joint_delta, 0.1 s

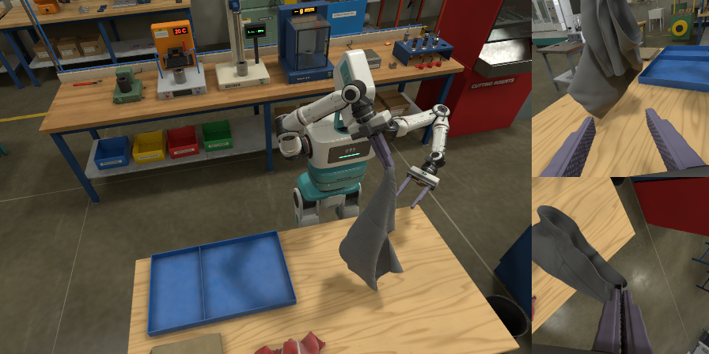R joints 148 18 -95 56 -59 91 95, 502 -64 662, 56 32 -76, 54 56 63, 3. L joints 87 102 -100 138 143 -26 -68, 375 179 265, 47 -81 -34, -87 -50 0, 70. Torso joints 401. Base. Camera 1160 -601 1386, -70 14 -70, 24 97 -4

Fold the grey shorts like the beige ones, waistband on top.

R500501497506500495525502 L500501500500500500499500 B500500500
